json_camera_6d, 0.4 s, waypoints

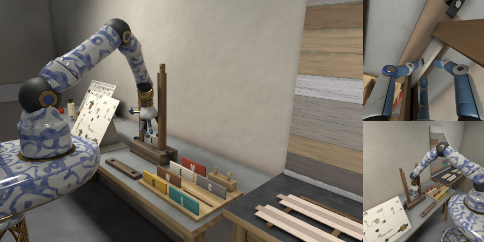R -148 64 1305, 8 92 38, 73 -31 61, 39, tips 0 -20 146, 26 17 147, -26 17 147. Base. Camera 497, 2 -96 -27
{"arm": {"position": [-0.148, 0.064, 1.305], "rotation": [-0.678, -0.225, 0.700, 0.730, -0.314, 0.607], "gripper": 0.039, "thumb": [0.000, -0.020, 0.146], "index": [0.026, 0.017, 0.147], "middle": [-0.026, 0.017, 0.147]}, "base": [0.000, 0.000, 0.000]}

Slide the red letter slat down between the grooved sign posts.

{"arm": {"position": [-0.180, 0.057, 1.263], "rotation": [-0.678, -0.249, 0.692, 0.730, -0.338, 0.593], "gripper": 0.036, "thumb": [0.000, -0.026, 0.146], "index": [0.022, 0.013, 0.147], "middle": [-0.022, 0.013, 0.147]}, "base": [0.000, 0.000, 0.000]}
